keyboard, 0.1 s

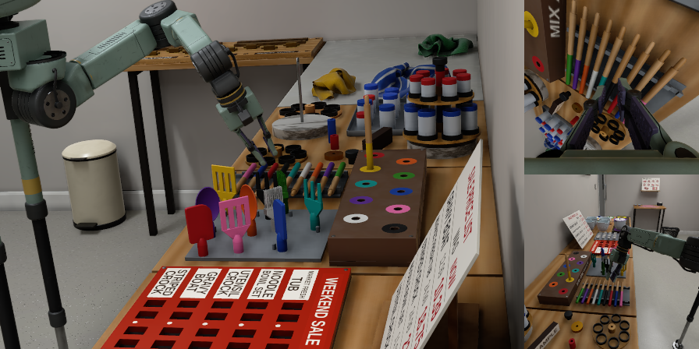R -41 558 1869, 39 90 20, -89 42 -16, 20. Base. Camera 655, -3 31 95, 100 8 0

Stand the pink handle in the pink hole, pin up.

> a13 f6 w4 i3 e4 j5
